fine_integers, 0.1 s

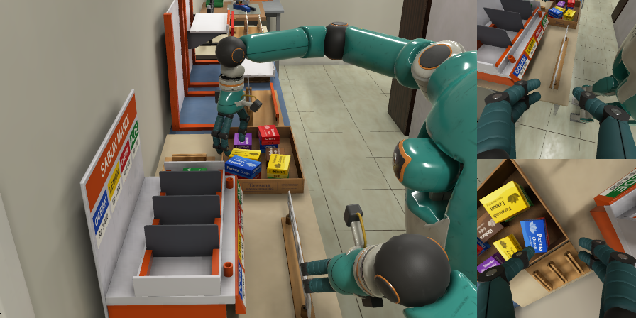R 473 -395 144, 0 0 -100, 54 84 0, 68, tips 0 -43 146, 12 42 146, -12 42 146. L 319 166 203, 13 -74 -66, -98 -17 1, 49, tips 0 34 146, 12 -33 147, -12 -33 147. Base. Camera 462 712 683, 0 -88 -47, -100 1 -1
47312,-39477,14437,-8779,-30117,12,6788,0,-4292,14556,1152,4188,14639,-1151,4225,14643,31852,16560,20291,18853,-15789,8465,4946,0,3397,14570,1152,-3258,14684,-1151,-3258,14684,0,0,0

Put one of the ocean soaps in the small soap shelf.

45538,-42687,11837,-8606,-30130,12,6825,0,-4324,14558,1151,4251,14640,-1152,4203,14570,31857,16584,20275,18859,-15792,8457,4984,0,3455,14597,1152,-3348,14678,-1151,-3348,14678,-18,-23,0
